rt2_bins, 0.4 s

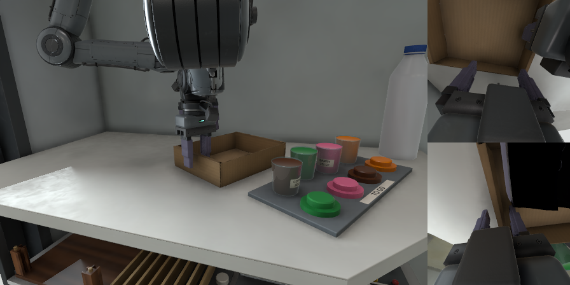R 160 3 46, -2 -1 -100, 99 14 -2, 45. L 227 98 107, 1 -10 -99, -99 -13 0, 94. Base. Camera -125 -553 265, 50 82 -27, 85 -52 -3

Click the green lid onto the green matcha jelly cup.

0 128 127 128 130 127 128 134 129 128 129 128 128 128 0 128 128 128
